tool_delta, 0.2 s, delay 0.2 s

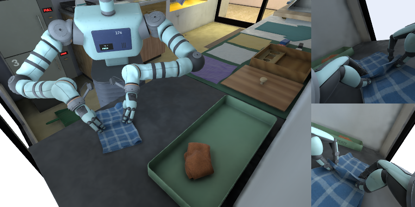R -218 515 466, 47 88 3, 41 -18 -89, 4, tips 13 28 105, 17 44 106, 4 47 105. L -132 515 505, -33 88 -33, -41 18 89, 4, tips 14 -28 105, 19 -42 105, 4 -47 106. Base. Camera 1310, -1 65 76, 100 1 0

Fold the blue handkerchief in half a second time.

R499500503499500500496t500506500i500496499m500497500 L499502503501500500496t499499500i499500500m499508500 B500500500
